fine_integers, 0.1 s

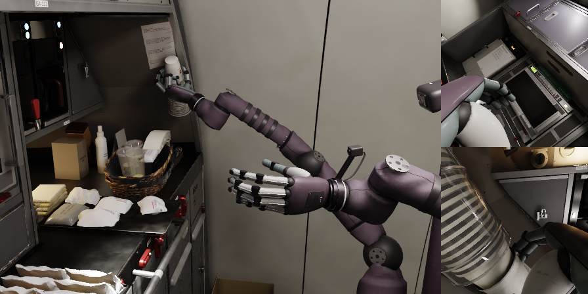R 784 -485 401, 31 -60 74, 94 31 -15, 55, tips 15 6 140, 24 76 141, 6 75 140, -9 34 62, -22 33 56. L 429 248 305, 91 -39 14, -38 -92 -10, 114, tips 15 24 137, 21 -109 141, 4 -109 141, -13 -110 136, -28 -111 118. Camera 360 1077 600, 15 -95 -29, -99 -16 0
78357,-48472,40148,3349,7244,-12473,5503,1519,571,13976,2409,7633,14081,625,7514,14002,-890,3369,6223,-2207,3303,5585,42860,24774,30504,18678,-4849,21896,11420,1504,2438,13741,2106,-10928,14061,397,-10931,14050,-1255,-10998,13595,-2802,-11108,11814

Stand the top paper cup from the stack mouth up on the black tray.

78193,-46537,42673,3079,7006,-12504,4003,1520,1101,13973,2388,7383,14054,621,7325,13949,-888,3371,6212,-2256,3354,5530,42844,24794,30507,18664,-4848,21908,11420,1504,2438,13741,2106,-10928,14061,397,-10930,14050,-1255,-10998,13595,-2802,-11108,11814
